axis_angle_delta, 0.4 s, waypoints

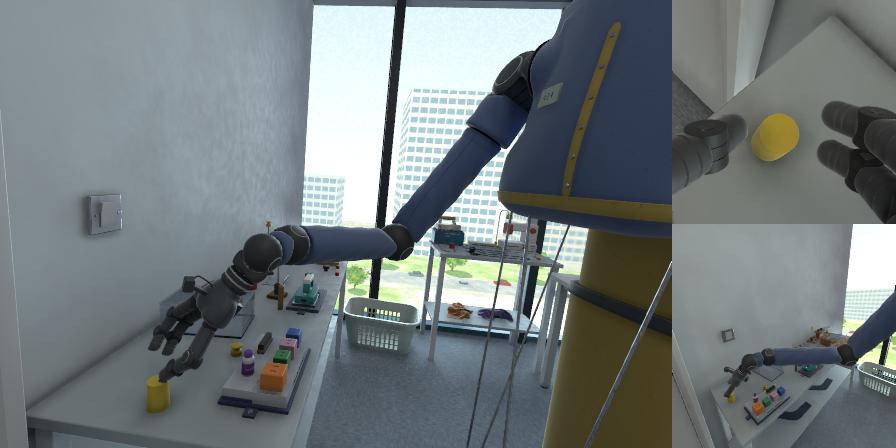R 908 -15 104, 64 11 -76, 40 -89 21, 50, tips 0 -37 177, 15 35 178, -15 36 178. Base. Camera 700 582 464, -16 -98 -15, -99 15 7

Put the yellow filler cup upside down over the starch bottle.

position: 0.5 0.0 -1.5; rotation: 0.16 0.75 -0.64 0.1; gripper: 5.0; thumb: 0.0 0.0 -0.1; index: 0.0 0.1 0.0; middle: 0.0 -0.1 0.0
base: 0.0 0.0 0.0
